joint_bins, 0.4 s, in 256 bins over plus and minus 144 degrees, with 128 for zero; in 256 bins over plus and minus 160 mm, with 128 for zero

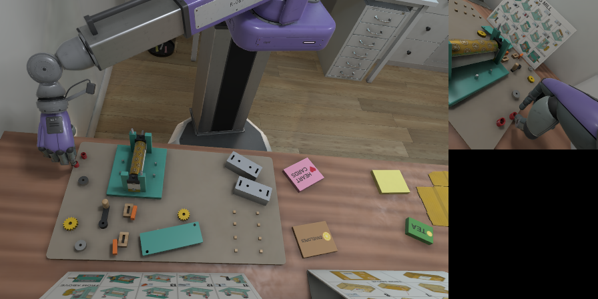R joints 70 78 212 38 -69 -81, 397 -619 51, 0 1 -100, 100 0 0, 0, tips 15 34 120, 16 62 122, 6 36 86, -9 31 77, -18 32 69. Torso joints 697. Base. Camera 885 -458 766, -52 28 -81, 23 96 18

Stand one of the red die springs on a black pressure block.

128 127 129 128 128 128 26 127 122 129 127 132 129 128 128 128 129 128 128 128 128 128 128 128 128 128
